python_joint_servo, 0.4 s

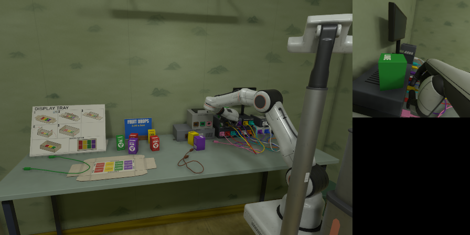R joints -16 33 75 -84 92 109, 779 -10 922, 43 -22 -88, -12 -97 19, 2, tips 19 49 153, 26 82 158, 9 64 89, -14 62 79, -32 59 72. Torso joints 344. Base. Camera -563 670 1391, 94 -21 -27, -21 -98 1
arm.servo_j([-0.286, 0.582, 1.308, -1.460, 1.602, 1.904])
arm.gripper.move(0.002)
arm.move_thumb(0.019, 0.049, 0.153)
arm.move_index(0.026, 0.082, 0.158)
arm.move_middle(0.009, 0.064, 0.089)
arm.move_ring(-0.014, 0.062, 0.079)
arm.move_little(-0.032, 0.059, 0.072)
torso.move(0.344)
base.move(0.000, 0.000, 0.000)

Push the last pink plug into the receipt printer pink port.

arm.servo_j([-0.278, 0.521, 1.325, -1.418, 1.599, 1.847])
arm.gripper.move(0.005)
arm.move_thumb(0.023, 0.049, 0.154)
arm.move_index(0.026, 0.085, 0.157)
arm.move_middle(0.009, 0.063, 0.097)
arm.move_ring(-0.014, 0.061, 0.081)
arm.move_little(-0.032, 0.058, 0.074)
